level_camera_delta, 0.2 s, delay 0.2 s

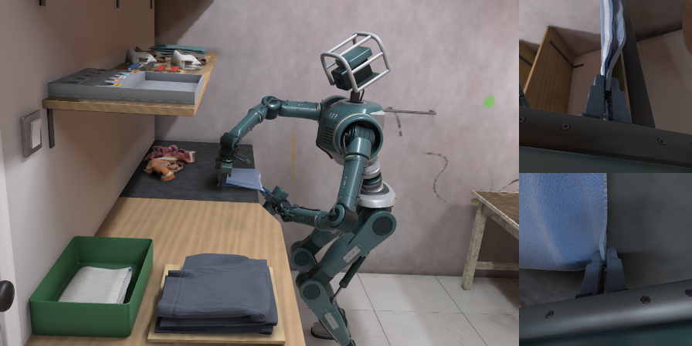R -109 696 1970, -10 96 27, 5 27 -96, 6. L 66 721 1984, -50 -14 86, -50 85 -16, 6. Base. Camera 1516, 2 31 95, 100 -6 0

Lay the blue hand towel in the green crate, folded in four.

R502487501497503500494 L502484498485498497501 B500500500
